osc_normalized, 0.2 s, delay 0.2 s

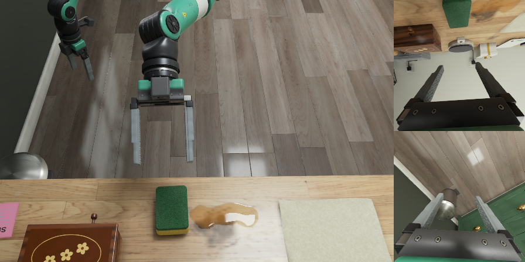R 365 -156 754, 1 0 -100, 0 100 0, 80. L 584 465 1083, 66 62 -42, -69 73 0, 80. Camera 814 732 1612, -47 -39 -79, -64 76 1

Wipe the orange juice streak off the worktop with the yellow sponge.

[-0.002, 0.001, -0.126, 0.000, 0.000, 0.000, -1.00, 0.002, 0.001, -0.124, 0.000, 0.000, 0.000, -1.00]
